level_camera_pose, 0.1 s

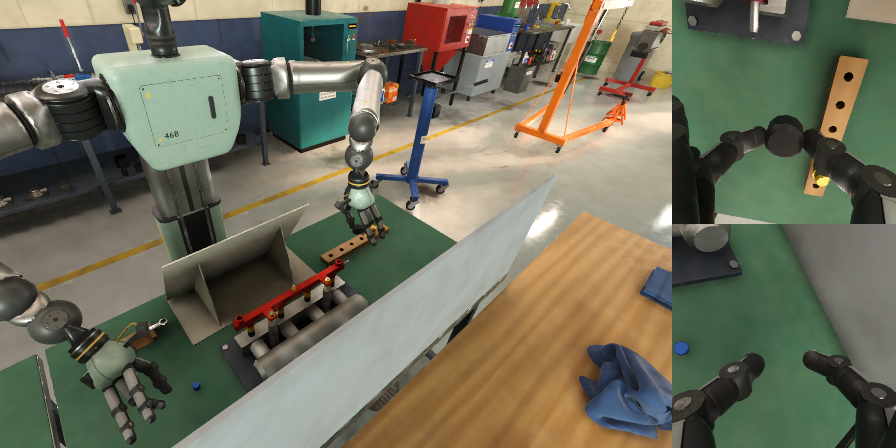R -311 692 317, 71 67 -23, 22 -51 -83, 30, tips 0 -25 144, 23 102 129, 0 23 146, -23 101 131. L 100 642 813, 7 100 -6, -69 10 72, 26, tips 0 23 145, 23 -84 143, 0 -20 146, -23 -77 145. Base. Camera 833, 3 61 79, 100 -5 0
R422673329571567477522449417030t500500500i500500500m500500500r500500500 L525661453507600494431510572026t500500500i500500500m500500500r500500500 B500500500

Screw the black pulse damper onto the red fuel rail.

R422673329571566477522448417031t500499500r500503497 L519660441507600494430509571011t500479492i500495497m500530487r500499500
